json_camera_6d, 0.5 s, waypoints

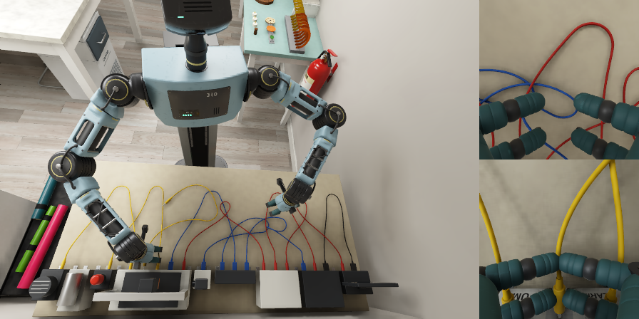R -357 374 844, -13 50 85, 99 6 11, 0, tips 19 -6 108, 19 6 108, -19 10 108, -19 -10 108. L 169 205 921, -13 46 88, 93 -25 26, 22, tips 19 19 109, 19 -19 109, -19 -19 109, -19 19 109. Base. Camera 984, 13 -45 -88
{"right": {"position": [-0.357, 0.374, 0.844], "rotation": [-0.003, -0.861, 0.509, 0.991, 0.064, 0.114], "gripper": 0.000, "thumb": [0.019, -0.006, 0.108], "index": [0.019, 0.006, 0.108], "middle": [-0.019, 0.010, 0.108], "ring": [-0.019, -0.010, 0.108]}, "left": {"position": [0.169, 0.205, 0.921], "rotation": [-0.340, -0.854, 0.393, 0.932, -0.250, 0.263], "gripper": 0.022, "thumb": [0.019, 0.019, 0.109], "index": [0.019, -0.019, 0.109], "middle": [-0.019, -0.019, 0.109], "ring": [-0.019, 0.019, 0.109]}, "base": [0.000, 0.000, 0.000]}

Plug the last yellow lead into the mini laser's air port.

{"right": {"position": [-0.357, 0.387, 0.837], "rotation": [-0.003, -0.863, 0.505, 0.992, 0.062, 0.112], "gripper": 0.000, "thumb": [0.019, 0.000, 0.104], "index": [0.019, -0.002, 0.101], "middle": [-0.019, 0.002, 0.102], "ring": [-0.019, -0.001, 0.102]}, "left": {"position": [0.170, 0.205, 0.921], "rotation": [-0.339, -0.859, 0.383, 0.932, -0.250, 0.264], "gripper": 0.022, "thumb": [0.019, 0.019, 0.109], "index": [0.019, -0.019, 0.109], "middle": [-0.019, -0.019, 0.109], "ring": [-0.019, 0.018, 0.109]}, "base": [0.000, 0.000, 0.000]}
